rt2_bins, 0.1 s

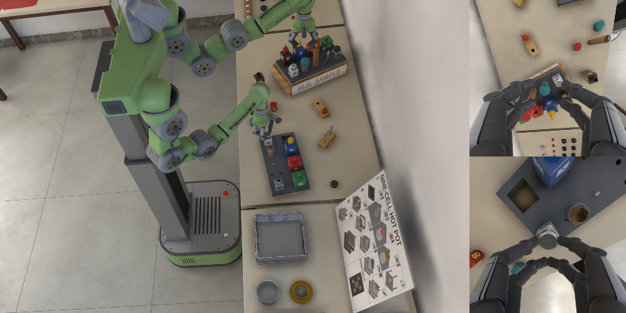R 395 56 86, 1 0 -100, -49 -87 0, 25, tips 18 -19 146, 18 22 146, -18 5 142, -18 -6 142. L 591 337 311, 0 0 -100, -99 11 0, 42, tips 18 29 147, 18 -29 147, -18 -29 147, -18 29 147. Base. Camera 424 -1126 1612, -9 57 -82, 99 -1 -11

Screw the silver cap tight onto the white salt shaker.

0 131 130 128 129 128 86 234 128 128 128 128 128 128 128 128 128 128 128 128 128 128 128 128 128 128 169 128 128 128 128 128 128 128 128 128 128 128 128 128 128 128
